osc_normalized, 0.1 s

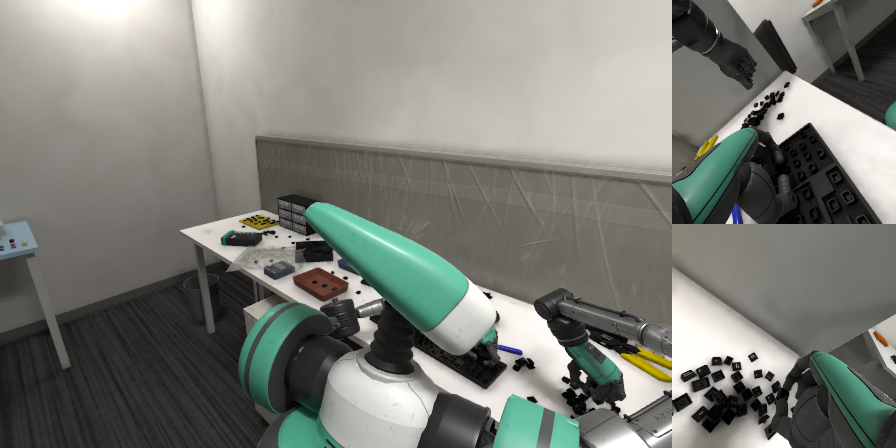R 532 -288 82, 1 0 -100, -22 -98 -1, 4, tips 18 33 107, 18 58 107, 6 45 64, -10 42 58, -22 41 52. L 587 -44 12, -2 -14 -99, 21 97 -14, 7, tips 17 -32 103, 18 -65 108, 6 -43 74, -10 -40 66, -22 -39 60. Base. Camera -283 -195 702, 76 56 -33, 59 -81 -1

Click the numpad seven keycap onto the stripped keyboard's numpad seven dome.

[0.000, 0.000, 0.000, 0.000, 0.000, 0.000, 1.00, 0.000, 0.000, 0.000, 0.000, 0.000, 0.000, 0.000, 0.000, 0.000, 0.000, 0.000, 0.000, 0.000, 0.000, 0.000, 0.000, 0.000, 0.037, 0.000, 0.000, 0.000, 0.73, 0.000, 0.000, 0.000, 0.000, 0.000, 0.000, 0.000, 0.000, 0.000, 0.000, 0.000, 0.000, 0.000, 0.000, 0.000, 0.000, 0.000, 0.000]
